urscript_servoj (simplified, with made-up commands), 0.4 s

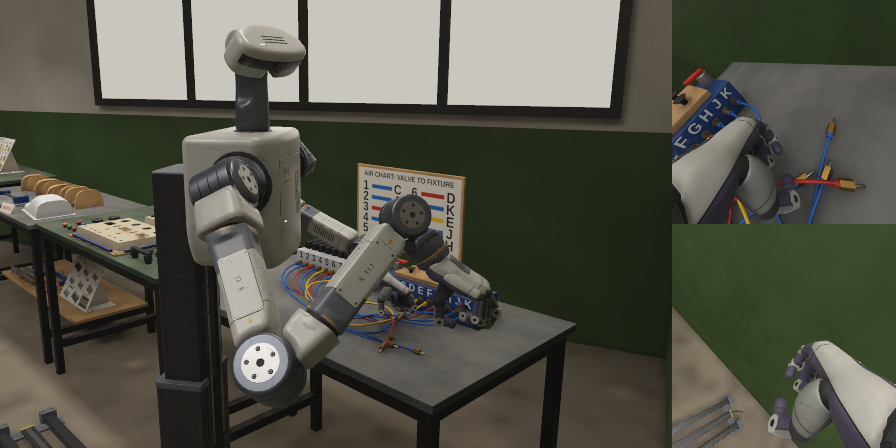R joints 27 38 -14 127 34 -103 32, 499 -256 317, 0 0 -100, 100 0 0, 16, tips 17 25 106, 17 69 108, 6 44 74, -10 41 66, -22 40 60. L joints -50 53 14 116 39 -34 40, 319 411 64, -1 -25 -97, -96 -26 8, 16, tips 17 -25 106, 17 -69 107, 6 -44 74, -10 -40 66, -21 -39 60. Torso joints 885. Base. Camera 479 -1259 728, -19 96 -22, 98 20 0
right: servoj([0.4769, 0.6572, -0.2387, 2.2224, 0.5913, -1.8060, 0.5621])
right: rq_move(213)
right: set_thumb([0.017, 0.025, 0.106])
right: set_index([0.017, 0.069, 0.108])
right: set_middle([0.006, 0.044, 0.074])
right: set_ring([-0.010, 0.041, 0.066])
right: set_little([-0.022, 0.040, 0.060])
left: servoj([-0.8662, 0.9336, 0.2489, 2.0232, 0.6821, -0.5860, 0.6983])
left: rq_move(213)
left: set_thumb([0.017, -0.025, 0.106])
left: set_index([0.017, -0.069, 0.107])
left: set_middle([0.006, -0.044, 0.074])
left: set_ring([-0.010, -0.040, 0.066])
left: set_little([-0.021, -0.039, 0.060])
set_torso([0.885])
set_base([0.000, 0.000, 0.0000])

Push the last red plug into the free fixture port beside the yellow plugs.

right: rq_move(212)
right: set_middle([0.006, 0.044, 0.075])
left: servoj([-0.8392, 1.0225, 0.0926, 2.0640, 0.5906, -0.4777, 0.5154])
left: rq_move(212)
set_base([0.000, 0.000, -0.0004])
